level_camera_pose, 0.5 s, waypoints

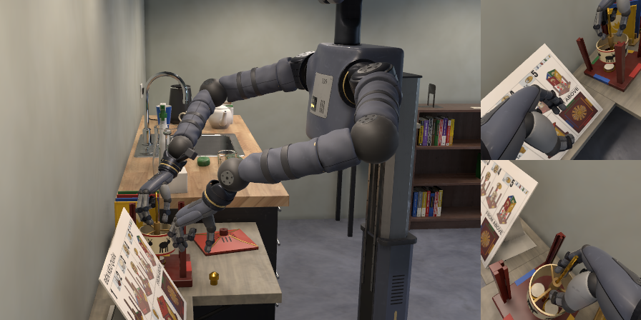R -226 566 1641, 12 96 -27, -85 -4 -53, 30, tips 15 24 125, 23 69 126, 7 69 126, -10 41 64, -22 40 58. L -99 531 1352, 3 99 13, 97 0 -26, 44, tips 15 -17 124, 23 -76 126, 6 -77 126, -10 -40 66, -22 -39 59. Base. Camera 735, 0 23 97, 100 -1 0
R443642660512596473415496447030t500500500i500500500m500500500r500500500l500500500 L475633588503599513597500474044t500500500i500500500m500500500r500500500l500500500 B500500500

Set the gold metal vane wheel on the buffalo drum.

R443617664513596473416496447031t500499500r500499502l501499502 Lr500499499
